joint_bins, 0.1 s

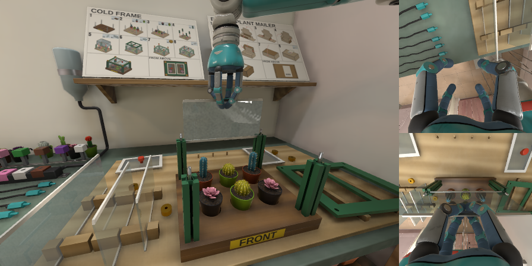R joints 98 48 -79 88 -75 91 17, 491 -161 1081, -1 -2 -100, -72 -69 2, 2, tips 0 -8 123, 7 0 123, 0 8 123, -8 0 123. L joints 95 77 -83 132 -76 80 12, 338 250 1041, 0 0 -100, 48 -88 0, 61, tips 0 38 123, 37 0 123, 0 -37 123, -37 0 123. Torso joints 470. Base. Camera 168 -21 1109, 93 -22 -29, -23 -97 0

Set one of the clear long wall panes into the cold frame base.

127 128 128 128 127 127 128 0 128 128 128 128 128 128 128 128 128 128 128 128 128 128 128 128 128 128 128 125 128 128 128 128 128 128 128 128 128 128 128 128 128 128 128 128
